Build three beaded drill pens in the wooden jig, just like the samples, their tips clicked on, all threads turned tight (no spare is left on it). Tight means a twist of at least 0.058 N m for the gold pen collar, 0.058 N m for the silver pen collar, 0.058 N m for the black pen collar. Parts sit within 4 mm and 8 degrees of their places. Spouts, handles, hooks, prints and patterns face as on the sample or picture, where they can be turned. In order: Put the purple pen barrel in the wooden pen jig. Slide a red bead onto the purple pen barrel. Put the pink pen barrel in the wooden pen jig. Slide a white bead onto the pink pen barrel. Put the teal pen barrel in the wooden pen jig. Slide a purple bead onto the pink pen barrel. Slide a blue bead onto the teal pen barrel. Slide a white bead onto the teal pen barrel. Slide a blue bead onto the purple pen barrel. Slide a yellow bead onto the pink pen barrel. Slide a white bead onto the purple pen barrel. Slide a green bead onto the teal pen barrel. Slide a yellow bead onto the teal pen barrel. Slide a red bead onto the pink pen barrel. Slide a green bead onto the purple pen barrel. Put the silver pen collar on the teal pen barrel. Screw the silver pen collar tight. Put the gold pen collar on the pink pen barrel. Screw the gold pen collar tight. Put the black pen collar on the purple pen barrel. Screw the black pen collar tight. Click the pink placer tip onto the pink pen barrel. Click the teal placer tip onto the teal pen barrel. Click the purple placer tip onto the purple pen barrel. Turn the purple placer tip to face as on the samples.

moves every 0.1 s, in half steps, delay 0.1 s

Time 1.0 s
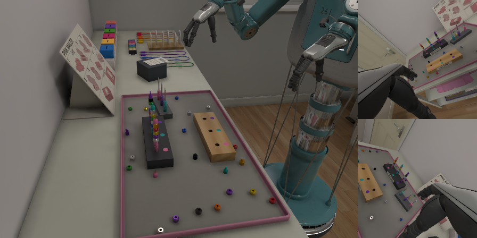C533 R527570496500600500412500452096t515488623i521606624m504606625e581568553 L598577423500600500588500548096t515512623i521394624m504394625e664547378

hold
B503503497
B510509488
B521518477
B531527467
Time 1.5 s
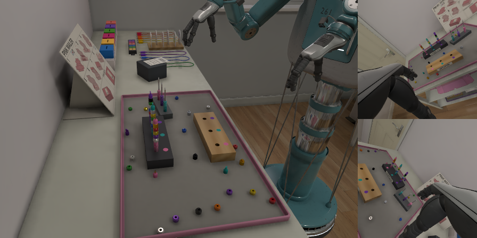C533 R526570497500600500411500455096t515488623i521606624m504606625e581568550 L594577421500600500589500545096t515512623i521394624m504394625e658547373

B539533458
B544537452
B546539449
B546539449
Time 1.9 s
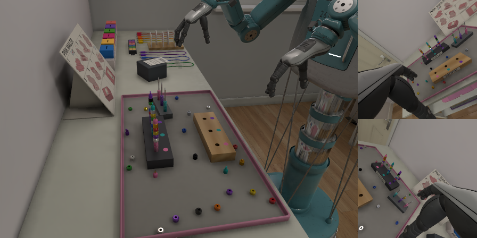C533 R518570494500600500406500466096t515488623i521606624m504606625e581568542 L577577410500600500594500534096t515512623i521394624m504394625e639547359

B544537452
B540533457
B532527465
B522519475
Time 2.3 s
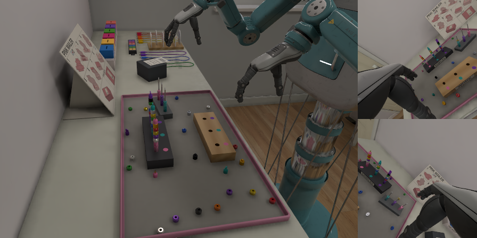C533 R509570492500600500402500480096t515488623i521606624m504606625e578568531 L556577401500600500598500520096t515512623i521394624m504394625e609547341

B512511486
hold
hold
hold
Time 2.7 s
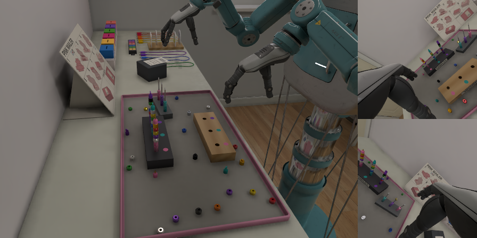C533 R507570492500600500401500483096t515488623i521606624m504606625e577568528 L551577400500600500599500517096t515512623i521394624m504394625e598547336

hold
hold
hold
hold
